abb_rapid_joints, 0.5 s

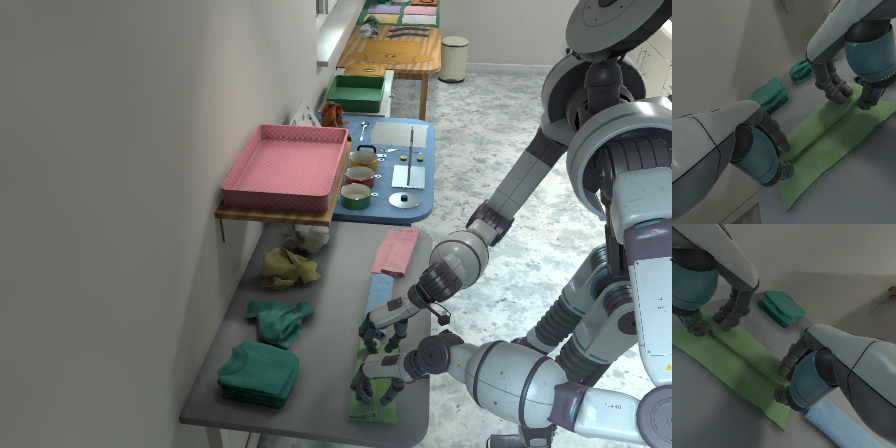R joints 36 7 -66 104 -15 -83 57, 513 208 784, 12 -1 -99, 98 18 12, 18, tips 21 38 153, 30 78 154, 6 77 154. L joints 0 61 -18 119 20 -41 39, 510 369 782, 12 1 -99, -98 17 -12, 19, tips 21 -39 154, 30 -78 155, 6 -78 155. Torso joints 535. Base. Camera 456 1285 1892, 13 -82 -56, -99 -15 -1
T_ROB_R: MoveAbsJ [35.9,7.1,-66.3,103.8,-15.1,-83.1,57.3], vmax, fine, tool0;
T_ROB_R: g_MoveTo 18.4;
T_ROB_R: Set_thumb [21.1,38.4,153.1];
T_ROB_R: Set_index [29.6,77.5,154.1];
T_ROB_R: Set_middle [5.7,76.9,154.1];
T_ROB_L: MoveAbsJ [0.1,61.0,-17.9,118.6,20.1,-40.6,39.3], vmax, fine, tool0;
T_ROB_L: g_MoveTo 18.6;
T_ROB_L: Set_thumb [21.0,-38.6,153.6];
T_ROB_L: Set_index [29.6,-77.6,154.8];
T_ROB_L: Set_middle [5.7,-77.6,154.8];
Set_torso [534.9];
Set_base [0.0,0.0,0.0];

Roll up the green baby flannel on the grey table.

T_ROB_R: MoveAbsJ [36.3,6.5,-65.0,104.4,-12.3,-85.2,55.7], vmax, fine, tool0;
T_ROB_R: g_MoveTo 24.3;
T_ROB_R: Set_thumb [21.1,35.4,153.1];
T_ROB_R: Set_index [29.5,80.6,154.1];
T_ROB_R: Set_middle [5.7,79.9,154.1];
T_ROB_L: MoveAbsJ [2.2,62.9,-19.0,119.3,24.4,-43.2,38.6], vmax, fine, tool0;
T_ROB_L: g_MoveTo 24.6;
T_ROB_L: Set_thumb [21.0,-35.6,153.6];
T_ROB_L: Set_index [29.5,-80.6,154.8];
T_ROB_L: Set_middle [5.7,-80.6,154.8];
